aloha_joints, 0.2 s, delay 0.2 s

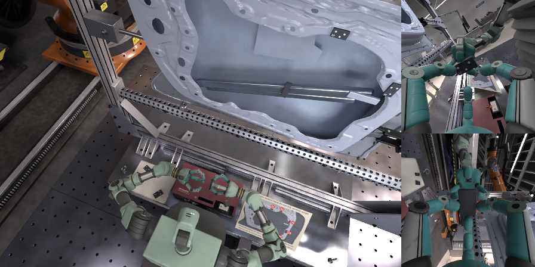R joints 33 38 -42 114 133 -50 -18, 416 6 821, 0 100 -1, 50 1 87, 30, tips 0 -25 133, 21 12 133, -17 9 131. L joints 30 48 -42 118 144 -48 32, 394 47 819, 2 -100 -1, -100 -2 0, 47, tips 0 32 133, 27 -16 133, -27 -16 132. Torso joints 167. Base. Camera -104 -77 2155, 51 16 -85, 37 -93 4
[0.523, 0.840, -0.735, 2.056, 2.507, -0.832, 0.552, 0.33, 0.000, 0.032, 0.133, 0.027, -0.016, 0.133, -0.027, -0.016, 0.132, 0.578, 0.655, -0.733, 1.985, 2.317, -0.876, -0.315, 0.21, 0.000, -0.025, 0.133, 0.021, 0.012, 0.133, -0.017, 0.009, 0.131, 0.167, 0.000, 0.000, 0.000]

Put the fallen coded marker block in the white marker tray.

[0.550, 0.787, -0.823, 2.129, 2.278, -0.636, 0.623, 0.33, 0.000, 0.032, 0.133, 0.027, -0.016, 0.133, -0.027, -0.016, 0.132, 0.578, 0.655, -0.733, 1.985, 2.317, -0.876, -0.315, 0.11, 0.000, -0.022, 0.131, 0.017, 0.007, 0.130, -0.017, 0.009, 0.131, 0.167, 0.000, 0.000, 0.000]
